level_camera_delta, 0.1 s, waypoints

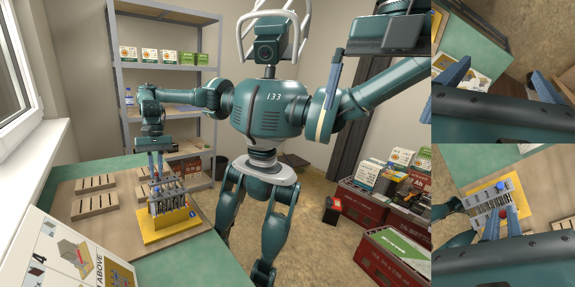R -176 323 543, 13 92 -37, -94 -1 -34, 13. L 245 44 295, 0 100 0, 80 0 -59, 110. Base. Camera 1350, 2 36 93, 100 -5 0

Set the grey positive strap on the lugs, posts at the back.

R500515500500500499487 L500500500 B500500500
